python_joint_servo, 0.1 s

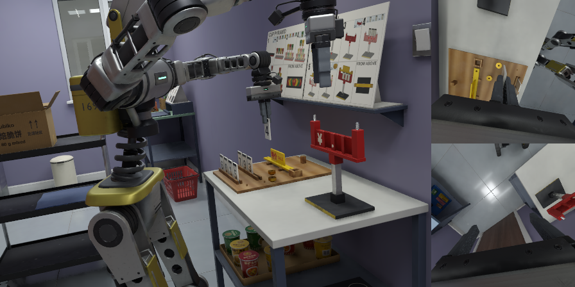R joints 122 34 -110 71 -65 98 -146, 516 -230 407, 0 0 -100, 0 100 0, 110. L joints 95 76 -92 118 94 -87 159, 377 310 246, 4 -8 -100, -90 -44 0, 4. Torso joints 463. Base. Camera 433 -1058 465, -17 96 -20, 98 15 -11
right.servo_j([2.131, 0.599, -1.912, 1.245, -1.138, 1.711, -2.544])
right.gripper.move(0.110)
left.servo_j([1.651, 1.322, -1.599, 2.061, 1.643, -1.523, 2.767])
left.gripper.move(0.004)
torso.move(0.463)
base.move(0.000, 0.000, 0.000)

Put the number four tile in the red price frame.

left.servo_j([1.706, 1.174, -1.540, 1.971, 1.707, -1.607, 2.836])
left.gripper.move(0.000)
